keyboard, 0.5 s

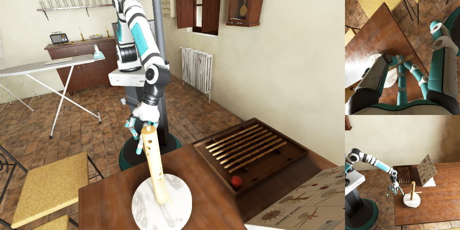R -160 424 505, -39 90 -20, 81 43 39, 5, tips 0 -11 146, 90 -29 145, 6 8 145, -6 8 146, -89 -29 145. Base. Camera 589, -4 55 84, 100 7 0

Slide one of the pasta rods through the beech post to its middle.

> d21 s44 z7
